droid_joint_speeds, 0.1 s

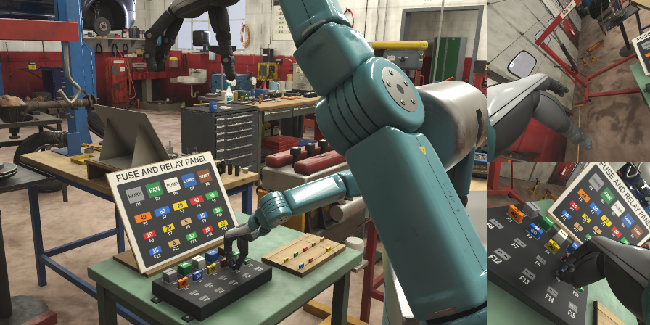R joints 75 84 -83 114 40 -61 76, 480 -468 61, 7 -3 -100, 86 -50 7, 0, tips 15 38 124, 23 53 126, 6 54 125. L joints 155 -20 -63 11 71 -108 32, 454 -18 608, 10 0 -100, -100 0 -10, 96, tips 15 12 123, 21 -106 124, 4 -106 125. Torso joints 295. Base. Camera 245 642 639, 19 -95 -25, -98 -20 2

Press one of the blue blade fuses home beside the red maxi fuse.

[-0.06, -0.05, -0.03, -0.06, -0.07, 0.06, 0.05, 1.00, 0.017, 0.061, -0.026, -0.005, -0.029, -0.013, -0.001, -0.031, -0.021, 0.00, 0.00, 0.00, 0.00, 0.00, 0.00, 0.00, 0.00, 0.000, 0.000, 0.000, 0.000, 0.000, 0.000, 0.000, 0.000, 0.000, 0.000, 0.000, 0.000, 0.00]
